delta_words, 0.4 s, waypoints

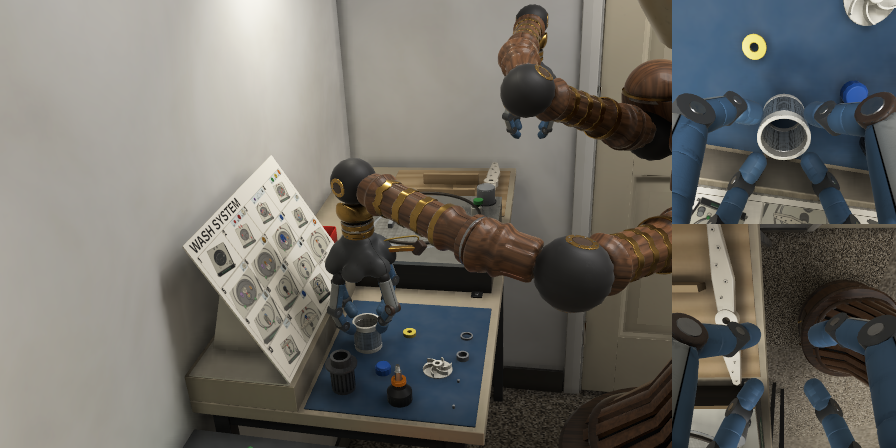R 461 631 1833, 0 100 0, 49 0 -87, 68, tips 0 -43 179, 44 1 178, 0 44 179, -44 0 179. L -14 748 1159, 0 100 0, 66 0 -75, 59, tips 0 39 179, 40 0 179, 0 -39 179, -39 0 179. Camera 1679, -4 43 90, 100 10 0

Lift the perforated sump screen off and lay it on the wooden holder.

R left 21 down 2 near 15 cw 2 close 9t500505500i496499500m500496500r504500500 L up 17 close 1t500500500i501499500m500500500r500500500
